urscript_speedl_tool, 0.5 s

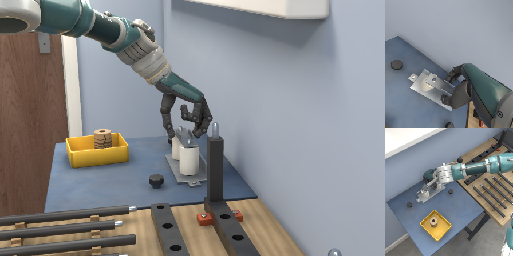R -18 311 1011, -1 100 0, 97 1 23, 39, tips 15 20 124, 23 74 125, 6 74 125, -10 41 61, -22 39 56. Base. Camera 1197, 0 29 96, 100 0 0

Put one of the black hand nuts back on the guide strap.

speedl(in_tool([-0.012, -0.012, -0.055, 0.00, 0.00, -0.12]), a=5)
rq_move(155)
set_thumb([-0.001, 0.003, 0.000])
set_index([0.002, -0.001, 0.000])
set_middle([0.002, -0.001, 0.000])
set_ring([0.000, -0.001, 0.008])
set_little([-0.001, 0.000, 0.004])
set_base([0.000, 0.000, 0.000])
